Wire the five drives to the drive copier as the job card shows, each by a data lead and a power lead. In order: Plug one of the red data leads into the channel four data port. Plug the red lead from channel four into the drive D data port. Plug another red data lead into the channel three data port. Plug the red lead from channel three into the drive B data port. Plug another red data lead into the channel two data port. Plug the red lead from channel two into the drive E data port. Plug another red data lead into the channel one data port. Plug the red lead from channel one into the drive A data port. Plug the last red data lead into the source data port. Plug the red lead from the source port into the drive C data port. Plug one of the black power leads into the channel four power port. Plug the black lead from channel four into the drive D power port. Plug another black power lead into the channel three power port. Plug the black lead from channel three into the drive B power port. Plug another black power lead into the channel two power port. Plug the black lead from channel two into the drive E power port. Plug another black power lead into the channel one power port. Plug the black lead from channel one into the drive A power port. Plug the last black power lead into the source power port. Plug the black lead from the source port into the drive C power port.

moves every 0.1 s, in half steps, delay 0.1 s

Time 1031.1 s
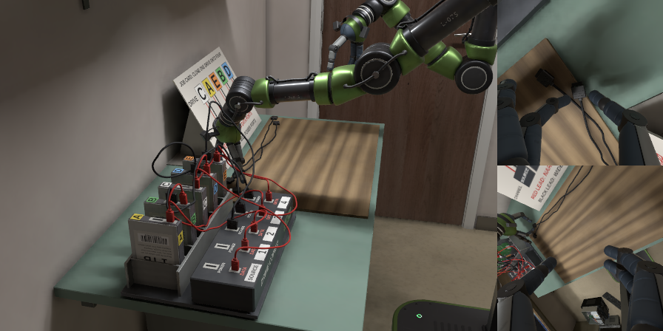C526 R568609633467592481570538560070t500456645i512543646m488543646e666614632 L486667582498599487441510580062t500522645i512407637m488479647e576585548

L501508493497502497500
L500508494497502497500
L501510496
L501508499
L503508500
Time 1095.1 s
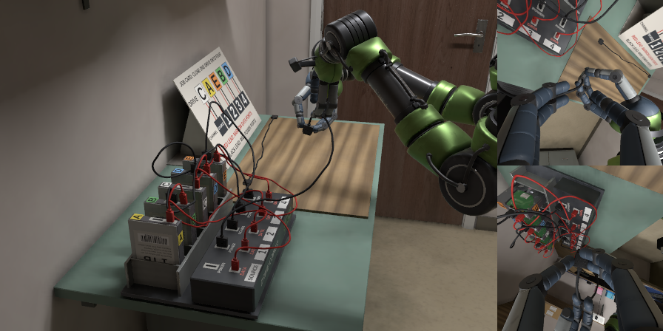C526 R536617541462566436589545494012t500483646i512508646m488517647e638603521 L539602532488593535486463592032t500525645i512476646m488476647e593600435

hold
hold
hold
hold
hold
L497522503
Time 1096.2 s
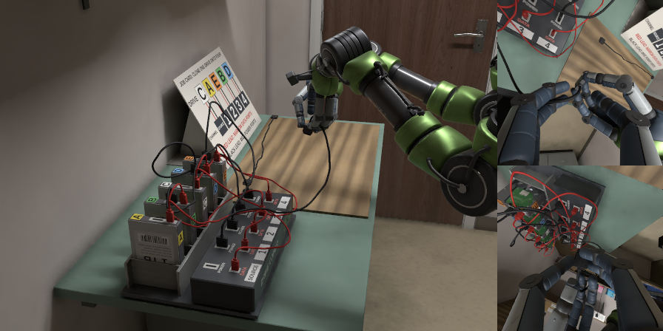C526 R536617541461566435589545493012t500483646i512508646m488517647e638603521 L538611536488593536485463592032t500525645i512476646m488476647e593600435

L497528506
L499516501
L500508500
hold
L501500499
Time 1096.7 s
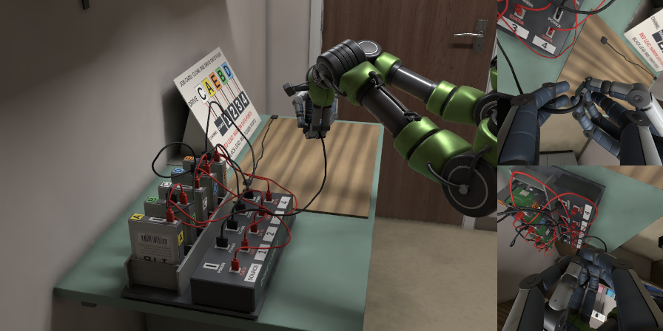C526 R536617541461566435589545493012t500483646i512508646m488517647e639603521 L537616537489593536485463592032t500525645i512476646m488476647e594600435

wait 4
R501498496 L501498496
hold
hold
hold
Lt500491500i500509500m500490500
Lt500473495i500525492m500481500
Lt500472493i500527489
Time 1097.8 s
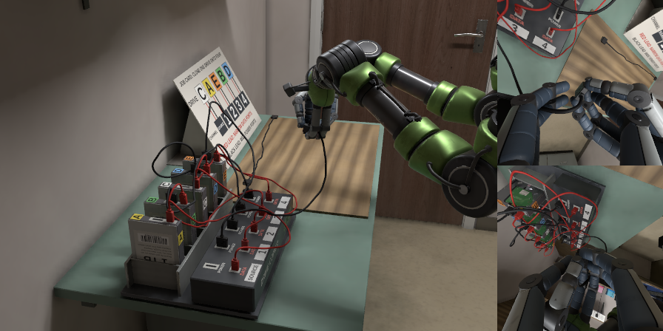C526 R536617540462566435589545493012t500483646i512508646m488517647e639603521 L537616537489593536485463592031t500523645i512478646m488474647e594600435

Lt500480493i500523488
Rt500501499m500498499 Lt500477488i500524485
Rt500502498m500497498 Lt500473484
Rt500503497m500496497
Rt500503497m500493496 Lt500475485i500525484
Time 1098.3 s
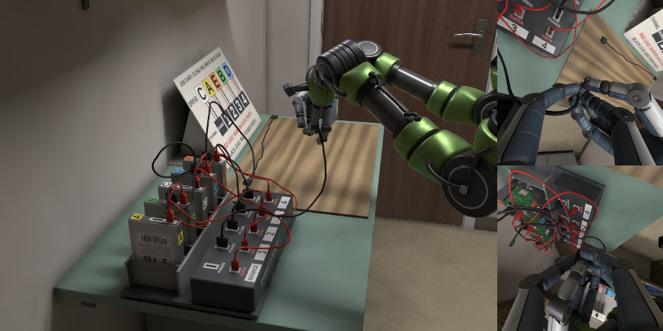C526 R536617540462566435589545493013t500484646i512508646m488519647e639603521 L537616537489593536485463592014t500505643i512491643m488458647e594600435

Rt500501499m500492497 Lt500478486i500527483
Rt500499501m500497499 Lt500478487i500528483
Rt500499502m500499501
Rt500499502
hold
Rm500499500
Rt500492500i500514500m500505500
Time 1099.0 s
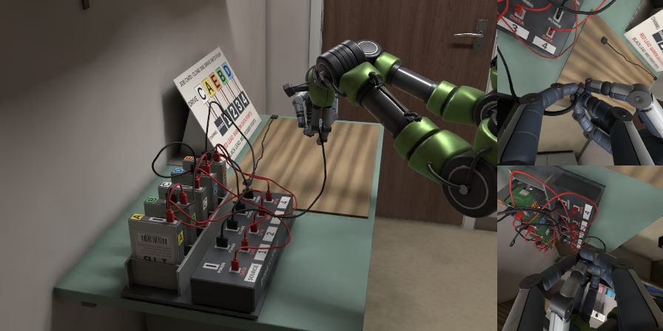C526 R536617540462566435589545493011t500484646i512508646m488518647e639603521 L537616537489593536485463592013t500503643i512489643m488457647e594600435

R503498500t500484499i500522500m500515499
R506498508t500477499i500528500m500525498
R509500517t500479500i500524500m500521499
R510502524m500512500
R512502528
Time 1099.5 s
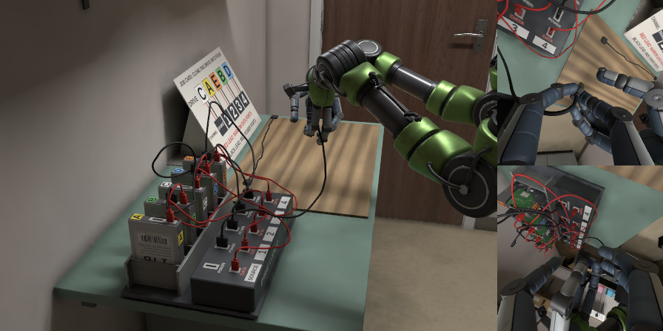C526 R537617542461566435589545493062t500460646i512538647m488541646e638603521 L537616537489593536485463592013t500503643i512489643m488457647e594600435

R512502531
R512502531
R512502531
R510502530
R509502525
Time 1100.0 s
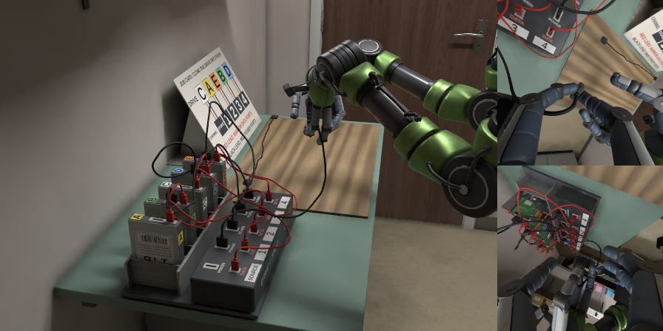C526 R539617549461565435589546493069t500456646i512542647m488543646e636603523 L537616537489593536485463592013t500503643i512489643m488457647e594600435

hold
hold
hold
hold
R503492497507496501500t500504500i500496500m500496500 L470490479493498493500
R504486496514492503500t500512500i500488500m500488500 L437482458487496485500
